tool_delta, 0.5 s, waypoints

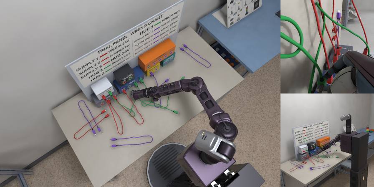R -57 1277 532, -43 67 61, -83 -3 -56, 4, tips 14 26 104, 14 48 106, 5 38 52, -8 36 47, -18 35 43. Base. Camera 1322, -1 92 38, 100 1 0

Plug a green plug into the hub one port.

R490499511499500497496t502512496i501489496m500500500r500499500l500500500 B500500500
